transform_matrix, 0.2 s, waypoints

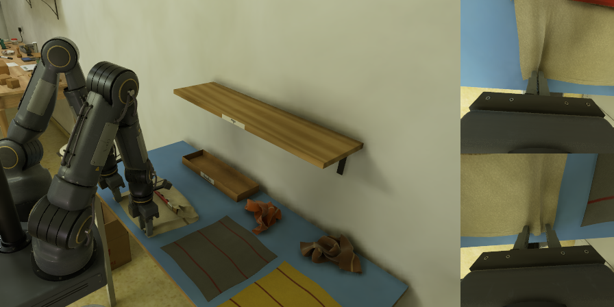R 318 -105 13, 3 0 -100, 0 -100 0, 33. L 318 105 14, 18 0 -98, 0 -100 0, 2. Base. Camera -74 -911 784, 60 64 -48, 75 -66 6
right matrix: 0.999 0.002 0.033 0.318 0.002 -1.000 0.001 -0.105 0.033 -0.001 -0.999 0.013; gripper: 0.033
left matrix: 0.984 -0.003 0.177 0.318 -0.003 -1.000 0.000 0.105 0.177 0.000 -0.984 0.014; gripper: 0.002
base: 0.000 0.000 0.000

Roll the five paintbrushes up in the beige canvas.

right matrix: 0.999 0.003 0.040 0.317 0.002 -1.000 0.006 -0.104 0.040 -0.006 -0.999 0.009; gripper: 0.014
left matrix: 0.984 -0.002 0.177 0.320 -0.002 -1.000 -0.002 0.106 0.177 0.002 -0.984 0.010; gripper: 0.000
base: 0.001 0.000 0.000
